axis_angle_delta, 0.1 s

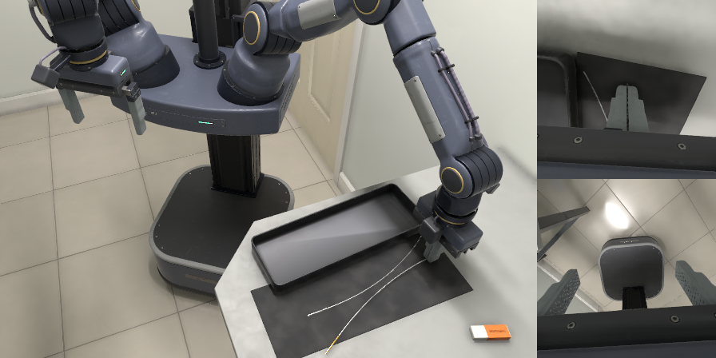R 446 5 241, 0 0 -100, 0 -100 0, 110. L 417 605 19, -1 0 -100, 74 67 -1, 0. Camera 957 432 731, -66 -18 -73, -26 97 0

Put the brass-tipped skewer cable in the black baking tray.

right position: 0.0 0.0 0.0; rotation: 0.73 -0.67 -0.07 0.1
left position: 0.4 -0.2 3.5; rotation: 0.02 -0.14 0.99 3.0; gripper: 0.0
